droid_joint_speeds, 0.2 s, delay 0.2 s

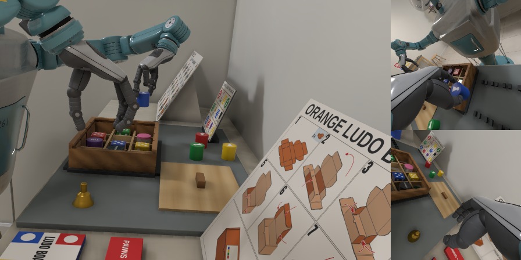R joints 120 84 -67 127 97 -83 26, 458 -320 184, 0 0 -100, 94 35 0, 47, tips 15 16 124, 21 78 125, 4 78 125. L joints 114 41 -75 82 130 -102 -74, 515 190 155, 0 -1 -100, 59 81 -1, 10, tips 14 -41 123, 21 -93 126, 5 -40 64. Torso joints 128. Base. Camera 557 -915 347, 10 96 -26, 99 -8 10

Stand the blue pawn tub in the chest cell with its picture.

[0.01, -0.01, 0.01, -0.01, 0.01, -0.01, 0.00, 0.51, 0.000, 0.000, 0.000, 0.000, 0.000, 0.000, 0.000, 0.000, 0.000, 0.13, -0.39, -0.20, 0.05, 0.17, -0.32, -0.68, 0.91, 0.000, 0.000, 0.000, 0.000, 0.000, 0.000, 0.000, 0.000, 0.000, -0.003, 0.000, 0.000, 0.00]
